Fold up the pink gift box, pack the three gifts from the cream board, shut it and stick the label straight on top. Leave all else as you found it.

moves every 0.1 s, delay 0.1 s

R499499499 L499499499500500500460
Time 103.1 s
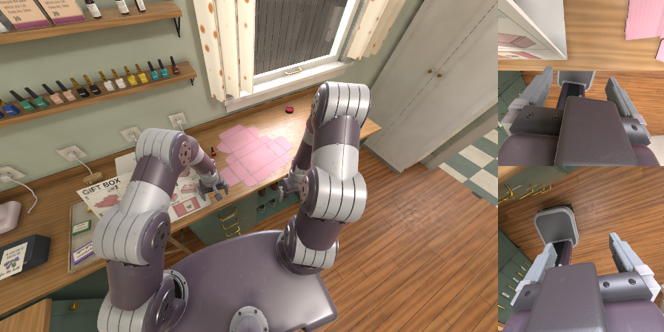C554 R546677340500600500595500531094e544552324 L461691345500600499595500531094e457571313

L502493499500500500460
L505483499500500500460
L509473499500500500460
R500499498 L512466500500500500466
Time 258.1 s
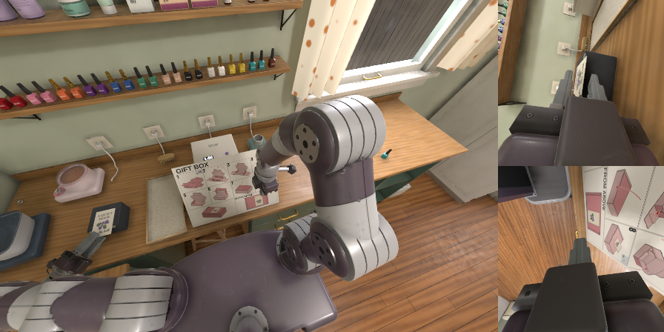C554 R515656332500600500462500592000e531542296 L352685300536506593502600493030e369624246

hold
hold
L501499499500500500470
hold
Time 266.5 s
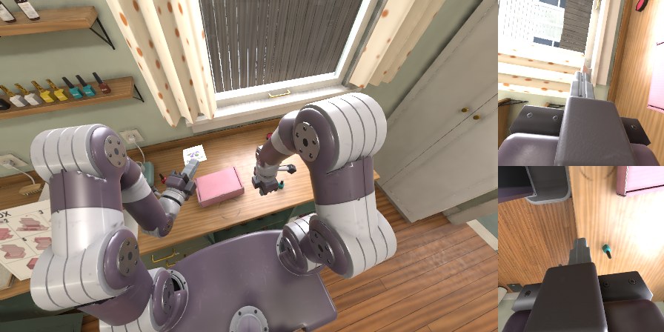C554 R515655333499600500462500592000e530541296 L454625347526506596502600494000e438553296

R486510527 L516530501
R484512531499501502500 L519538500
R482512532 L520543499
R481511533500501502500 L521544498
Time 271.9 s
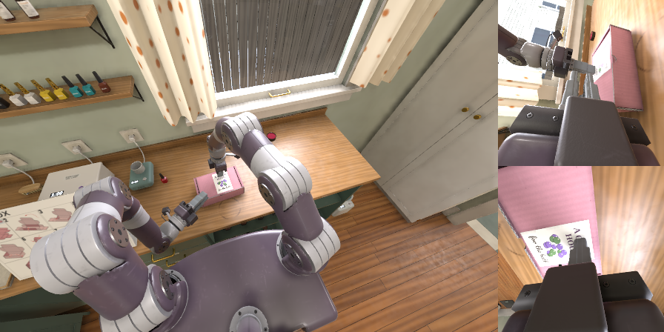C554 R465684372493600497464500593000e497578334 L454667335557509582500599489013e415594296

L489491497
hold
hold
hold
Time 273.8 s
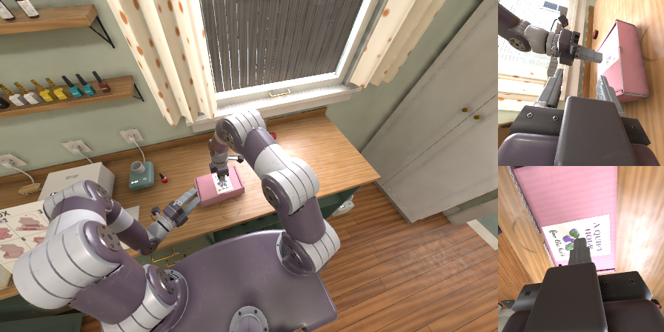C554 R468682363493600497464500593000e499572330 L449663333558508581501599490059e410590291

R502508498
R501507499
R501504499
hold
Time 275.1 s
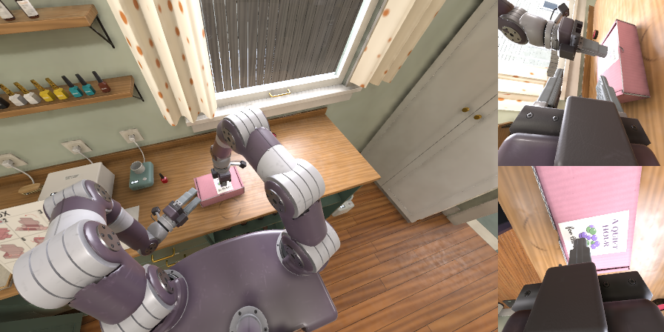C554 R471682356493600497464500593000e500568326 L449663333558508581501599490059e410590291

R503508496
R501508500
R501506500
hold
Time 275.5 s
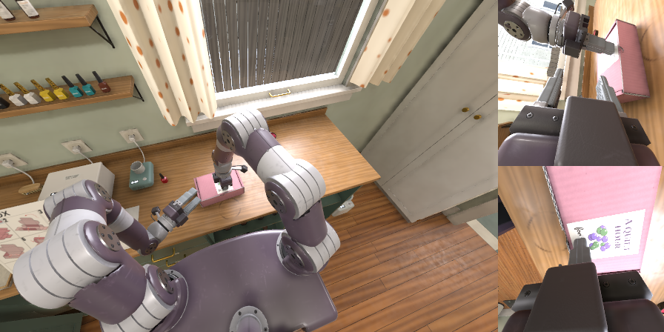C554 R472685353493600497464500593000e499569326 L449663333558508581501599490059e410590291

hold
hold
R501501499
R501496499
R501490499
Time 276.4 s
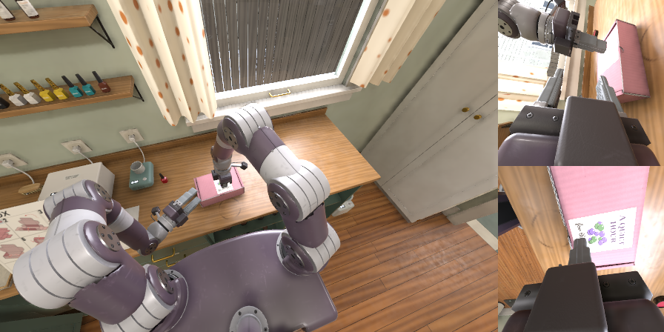C554 R472678353493600497464500593000e501565324 L449663333558508581501599490059e410590291

hold
hold
hold
hold
hold
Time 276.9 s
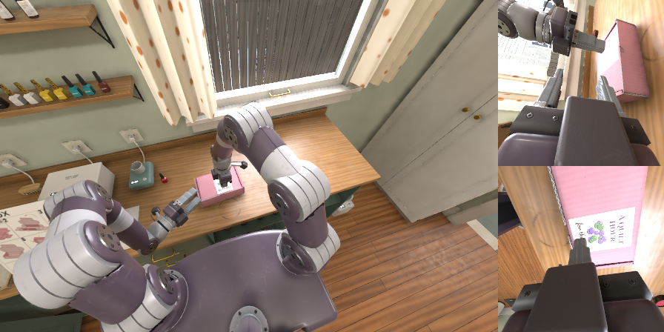C554 R472678353493600497464500593000e501564323 L449663333558508581501599490059e410590291

R502500500
hold
hold
hold
R508495502500500500540
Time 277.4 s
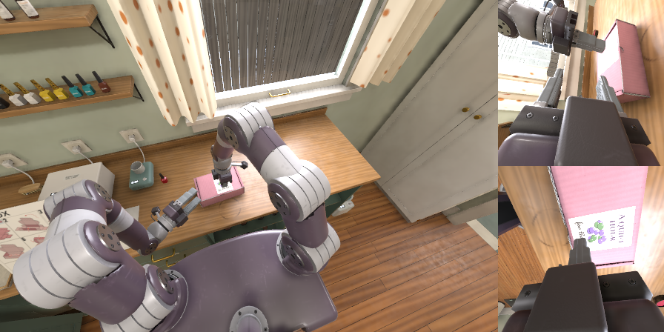C554 R472678353493600497464500593000e501565323 L449663333558508581501599490059e410590291

R516491506500500501540
R524487510500500502540
R530483513499500502523
R534481515
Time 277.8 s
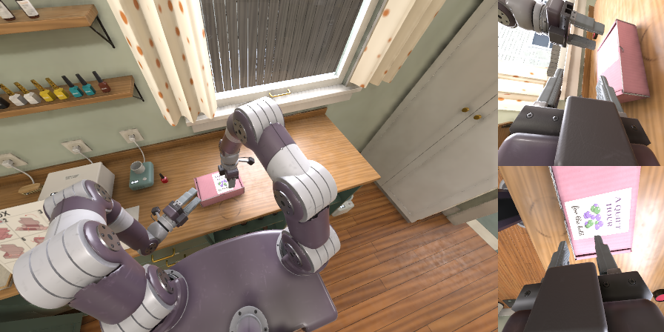C554 R482673358491599496464500593060e509560324 L449663333558508581501599490059e410590291

R536480516499500501500
R536481516499500502500
R532483514499500502500
R526486511
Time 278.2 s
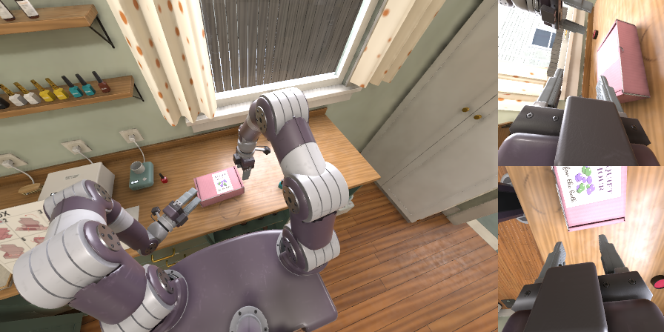C554 R495665364488599495464500593060e518556325 L449663333558508581501599490059e410590291

R519489508500500500500
R510493504
hold
R501500499500500500500
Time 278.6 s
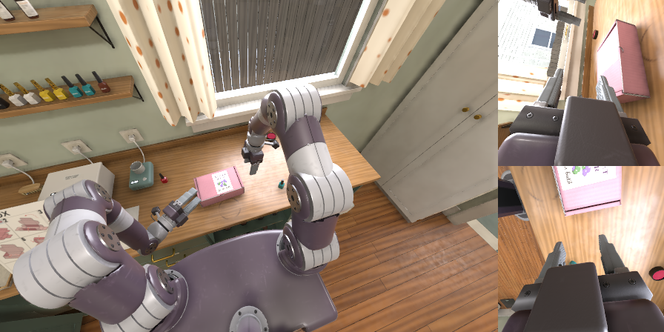C554 R502662367487599495464500593060e523554325 L449663333558508581501599490059e410590291

hold
hold
hold
hold
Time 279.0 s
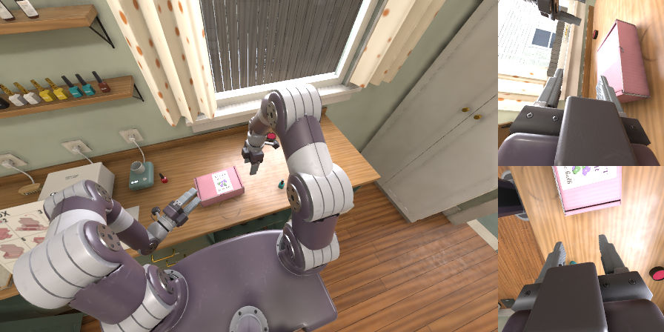C554 R502662367487599495464500593060e523554325 L449663333558508581501599490059e410590291

hold
hold
hold
hold
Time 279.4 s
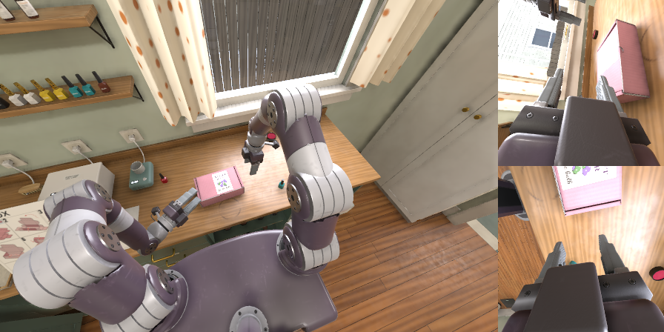C554 R502662367487599495464500593060e523554325 L449663333558508581501599490059e410590291

hold
hold
hold
hold
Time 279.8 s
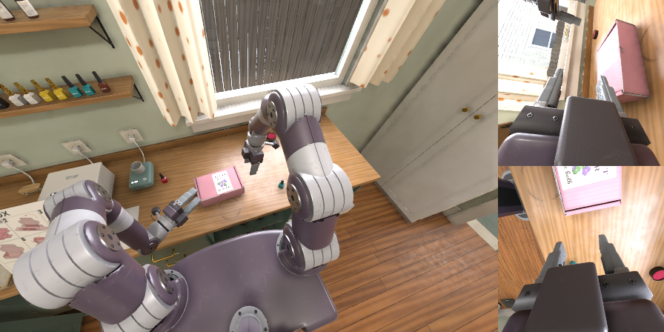C554 R502662367487599495464500593060e523555325 L449663333558508581501599490059e410590291

done
